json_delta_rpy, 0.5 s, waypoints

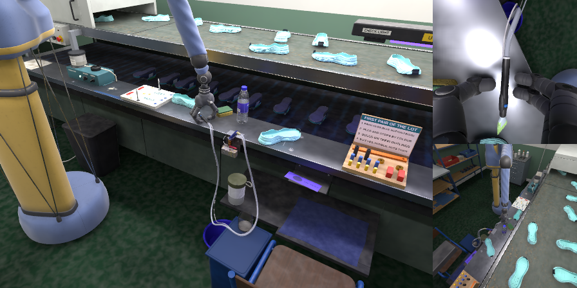R 77 -970 752, 0 1 -100, -49 87 1, 32, tips 0 -28 158, 15 26 160, -15 26 160. Base. Camera -1387 -1118 1562, 83 4 -55, 6 -100 1

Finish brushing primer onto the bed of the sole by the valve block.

{"arm": {"position": {"x": 0.3, "y": 0.4, "z": -0.5}, "rotation": {"roll": 0.1, "pitch": 0.0, "yaw": 0.0}, "grip": 0.12, "thumb": {"thumb_x": 0.0, "thumb_y": 6.2, "thumb_z": 0.3}, "index": {"index_x": 0.0, "index_y": -7.8, "index_z": 0.2}, "middle": {"middle_x": 0.0, "middle_y": -8.1, "middle_z": 0.4}}, "base": {"forward": 0.0, "left": 0.1, "turn_left": 0.0}}
